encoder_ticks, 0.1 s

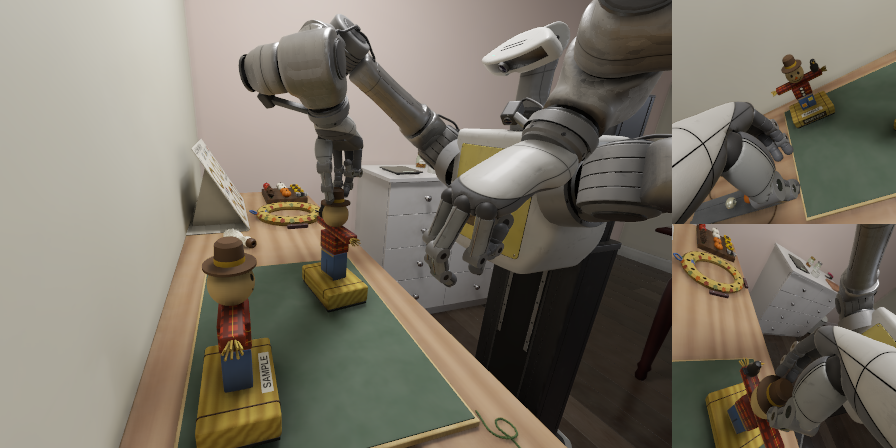R joints 126 29 -111 79 -37 109 10, 477 -7 1024, -2 -1 -100, -68 -73 2, 41, tips 14 22 134, 25 79 135, 7 79 135, -11 44 72. L joints 106 106 -81 137 -91 70 -111, 421 285 1001, 1 -13 -99, -99 -14 0, 32, tips 15 -26 134, 26 -75 136, 7 -75 135, -11 -43 71. Torso joints 564. Base. Camera 665 553 1156, -31 -90 -31, -95 31 3
3482,2377,784,2951,1630,3283,2165,41,14,22,134,25,79,135,7,79,135,-11,44,72,3251,3250,1126,3611,1011,2843,780,32,15,-26,134,26,-75,136,7,-75,135,-11,-43,71,564,0,0,2048

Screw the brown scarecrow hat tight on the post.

3561,2355,758,3013,1516,3244,1906,41,14,22,134,25,79,135,7,79,135,-11,44,72,3251,3250,1125,3611,1009,2843,781,32,14,-26,134,26,-75,136,7,-75,135,-11,-43,71,565,0,0,2048
